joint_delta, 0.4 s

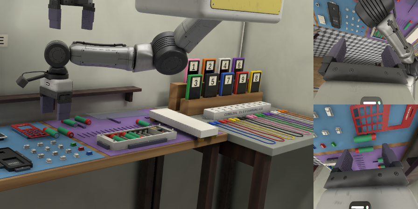R joints 40 1 -63 70 36 -90 -32, 492 44 71, 0 0 -100, 100 -4 0, 78. L joints 75 26 -79 116 80 -99 88, 420 51 333, 0 0 -100, 0 -100 0, 94. Torso joints 487. Base. Camera -563 778 405, 65 -73 -22, -73 -68 9

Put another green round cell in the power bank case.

R489489492447489547483500 B500500500
